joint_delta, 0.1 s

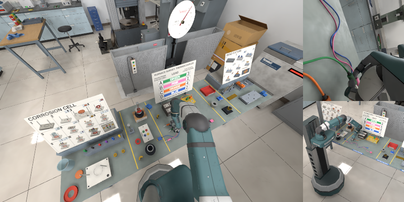R joints -65 73 65 87 140, 244 425 28, -45 -5 -89, 11 -99 0, 1, tips 18 34 106, 18 57 108, 6 43 65. Torso joints 707. Base. Head 65 55. Camera -29 239 848, 24 52 -82, 91 -42 0

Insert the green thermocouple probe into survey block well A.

R503446532522502499t500507497i502492495m500500499 B500500500
